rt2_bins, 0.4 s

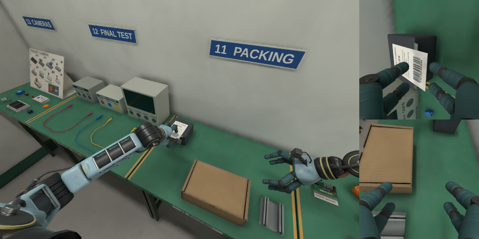R 487 -190 148, 14 66 -74, 99 -10 10, 79, tips 18 -48 131, 19 47 131, -19 48 132, -19 -48 131. L 580 219 97, 70 -9 -70, -70 9 -71, 29, tips 18 23 131, 19 -23 131, -19 -23 131, -19 23 131. Base. Camera 133 26 635, 70 24 -67, 32 -95 0

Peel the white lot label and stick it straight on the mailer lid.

0 128 128 128 128 128 128 74 128 128 128 128 128 128 128 128 128 128 128 128 129 128 123 128 128 126 207 128 124 128 128 132 127 128 132 127 128 124 127 128 128 128
